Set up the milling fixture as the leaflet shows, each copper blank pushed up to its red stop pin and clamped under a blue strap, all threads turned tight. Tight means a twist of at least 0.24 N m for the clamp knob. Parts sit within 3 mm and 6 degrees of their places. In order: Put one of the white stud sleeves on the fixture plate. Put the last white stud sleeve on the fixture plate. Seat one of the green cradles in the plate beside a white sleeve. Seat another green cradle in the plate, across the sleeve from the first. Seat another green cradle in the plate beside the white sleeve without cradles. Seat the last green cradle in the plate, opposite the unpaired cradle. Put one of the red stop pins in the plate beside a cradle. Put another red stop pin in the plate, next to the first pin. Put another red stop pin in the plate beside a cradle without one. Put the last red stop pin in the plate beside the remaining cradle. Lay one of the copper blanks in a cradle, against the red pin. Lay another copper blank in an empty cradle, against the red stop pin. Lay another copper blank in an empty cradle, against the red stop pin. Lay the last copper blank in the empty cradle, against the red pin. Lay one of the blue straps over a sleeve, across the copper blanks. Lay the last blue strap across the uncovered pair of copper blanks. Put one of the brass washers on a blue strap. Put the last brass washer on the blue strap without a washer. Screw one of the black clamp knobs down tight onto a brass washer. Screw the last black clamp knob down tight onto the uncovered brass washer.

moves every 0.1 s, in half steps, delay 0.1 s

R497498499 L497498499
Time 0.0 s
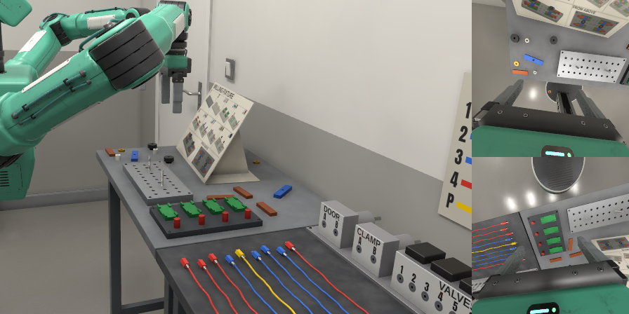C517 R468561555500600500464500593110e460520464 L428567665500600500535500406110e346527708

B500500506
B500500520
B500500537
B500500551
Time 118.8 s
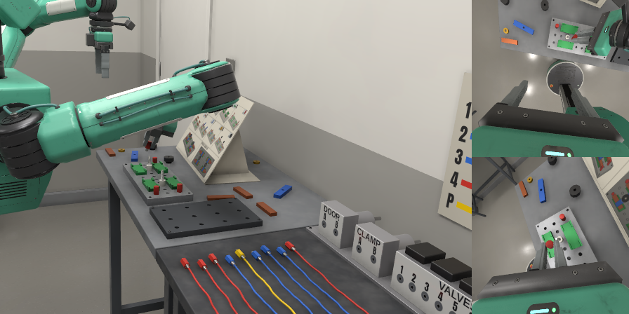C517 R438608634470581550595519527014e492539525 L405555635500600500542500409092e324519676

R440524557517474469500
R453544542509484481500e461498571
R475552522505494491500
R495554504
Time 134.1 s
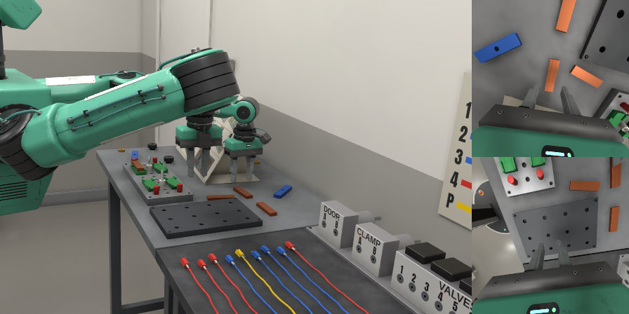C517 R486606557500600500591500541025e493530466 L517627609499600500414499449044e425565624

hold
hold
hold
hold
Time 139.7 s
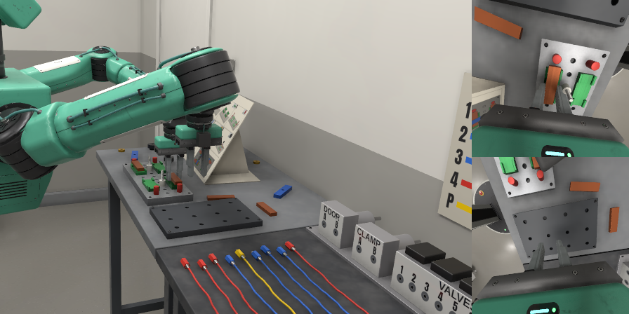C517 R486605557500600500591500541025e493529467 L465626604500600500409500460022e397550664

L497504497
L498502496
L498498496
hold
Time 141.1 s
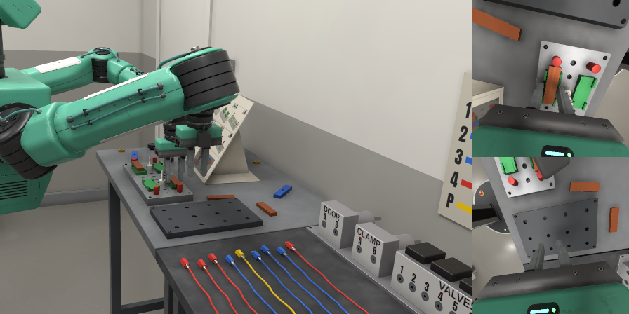C517 R486605557500600500591500541025e493529467 L466627604500600500409500460029e397550663

hold
hold
hold
R516498476 L498474501500488500500
R534498448e491516449 L502452499500474500500
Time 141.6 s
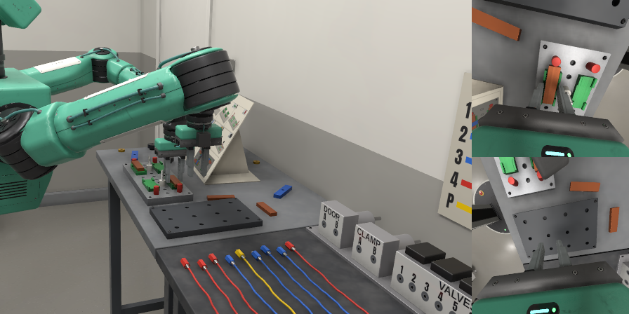C517 R486605557500600500591500541025e492530464 L465626604499600500409499458029e397549663

R545498428 L508444494502458499500
R550498424 L515448489502446499507e508466479
R545498434e489540439 L527458486500440500500e516470471
R534498452497500499500 L537468484500438500500e523480468
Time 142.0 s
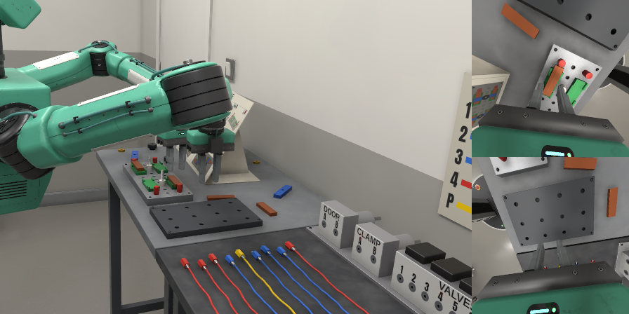C517 R497605541500600501591500541025e489537448 L468615602500600500429500430035e398542659

R516498476 L543480483500440500500e532488462
R502498495 L544488481500440500500e534494459
L545494478499440498500e535498456
L547498477499440498500e535500454
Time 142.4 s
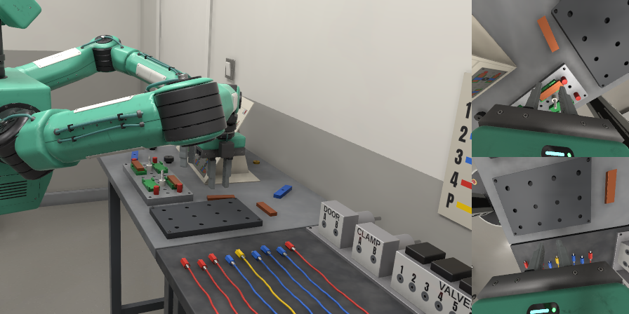C517 R500605537500600500591500541025e488539446 L478611598499600500468500405036e405539651

R497498499 L547500477502440499500
L548506479502442499500
L551522482499456498500
L553540486499472498500
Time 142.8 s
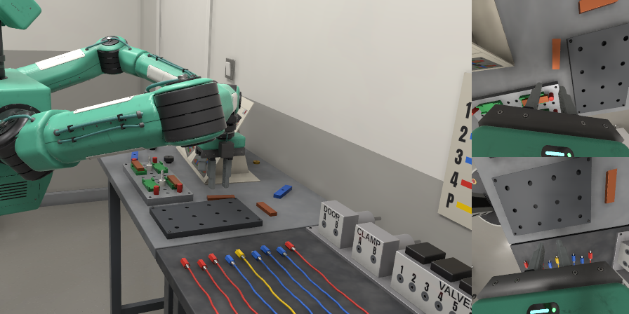C517 R500605537500600500591500541025e488539445 L490612593499600500512500401036e413542641

L541558495499486498500e534542463
L527564506
L515552509501500497500
L510534507
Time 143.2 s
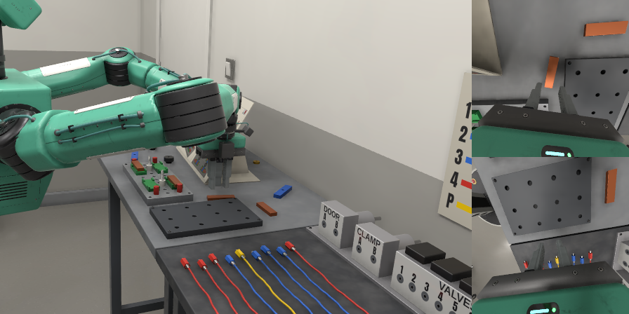C517 R501606537500600500591500541025e488539446 L498625593499600500521500402036e418550636

L506514504
hold
hold
hold
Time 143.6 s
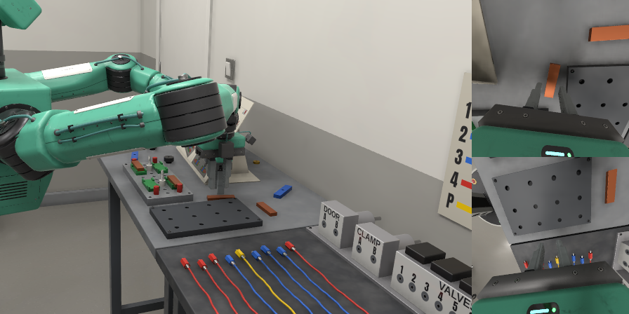C517 R500606537500600500591500541025e488539445 L500628593500600500521500402036e419552635

L498510501
L499524498
L498528496
L497524499
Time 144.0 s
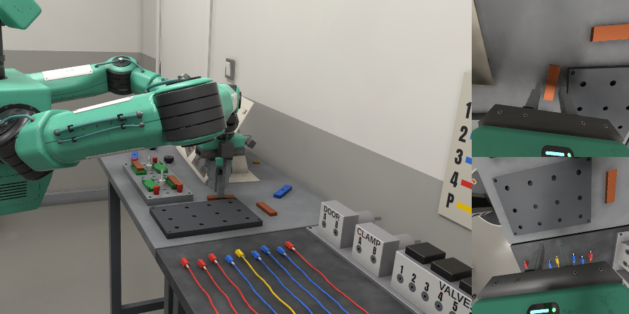C517 R500606537500600500591500541025e488539445 L500632593500600500521500402036e419553635

L498514501
hold
L496498500
L496498500500500500475
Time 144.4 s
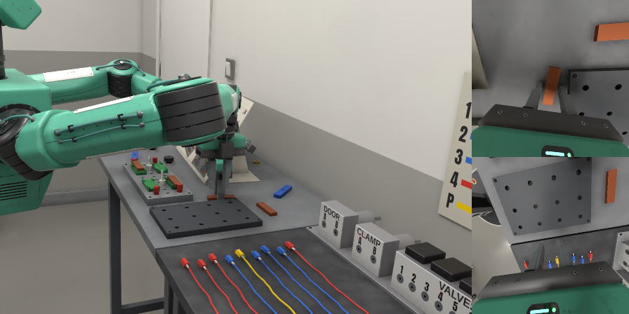C517 R500606537500600500591500541025e488539446 L500635593500600500521500402036e420556635

hold
hold
hold
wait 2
L498472501500514500500
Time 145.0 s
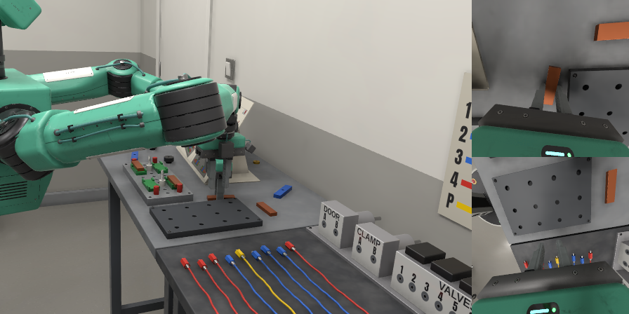C517 R500606537500600500591500541025e488539446 L500635593500600500521500402021e420556635

L496442502500530500500e497472497
L492420501500542500500
L480412500500550500500
L456420504500556500500
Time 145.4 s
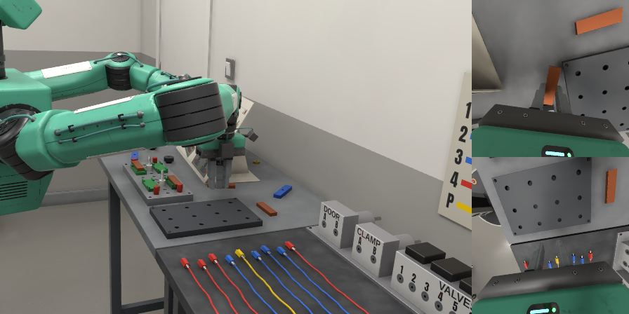C517 R500606537500600500591500541025e488539446 L499622593500600500496500400021e418550635

L432436508500560500500e462460547
L413460510498560501500e453466558
L399482509499560503500
L395494509499560503500
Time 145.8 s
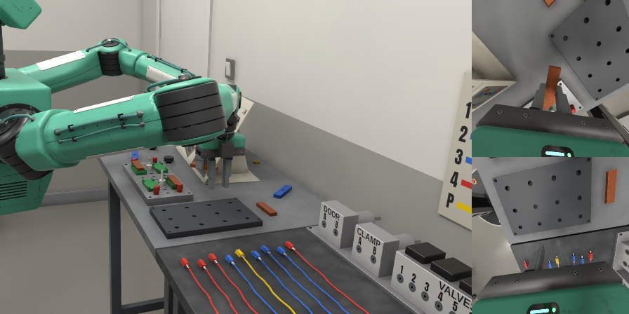C517 R500605537500600500591500541025e488539446 L481611594500600500448500415021e407540649

L397498510500560500500
L397500510500560500500e448498556
L397504508499558503500e449498548
L405516507499544503500
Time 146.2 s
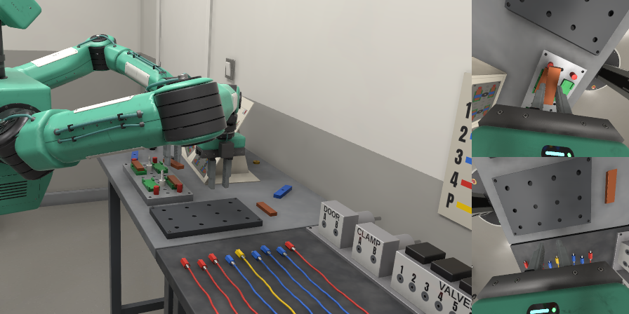C517 R500606537500600500591500541025e488539445 L459611596501600500415501447021e395539662

L423528508501528502500
L454542505501514502500
L483550501
L496542500
